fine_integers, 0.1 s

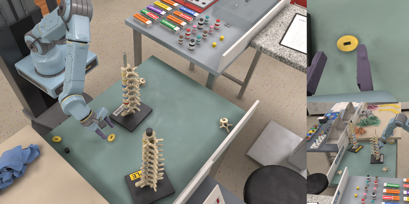R 594 -165 40, 58 12 -81, 20 -98 0, 50. Base. Camera 1070 -514 967, -35 51 -78, 81 59 2
59363,-16511,4049,-29115,-2930,-9504,4996,0,0,0

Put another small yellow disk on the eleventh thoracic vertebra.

59897,-16444,3349,-29117,-2931,-9501,4996,-9,-6,0
